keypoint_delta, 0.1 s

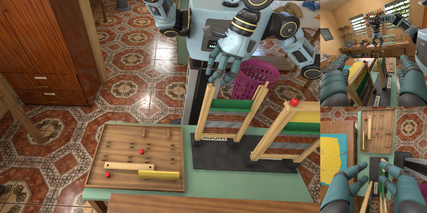R 169 340 449, -25 96 -11, -1 11 99, 25, tips 18 -21 131, 19 21 131, -19 21 131, -19 -20 131. L 597 261 549, -95 7 -31, -29 22 93, 112, tips 19 66 131, 19 -66 131, -19 -66 131, -19 66 131. Base. Camera 1556, 1 73 69, 100 -1 0

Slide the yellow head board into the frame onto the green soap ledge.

R432517488511491467509504474t500500500i500500500m500500500r500500500 L500500500 B500500500
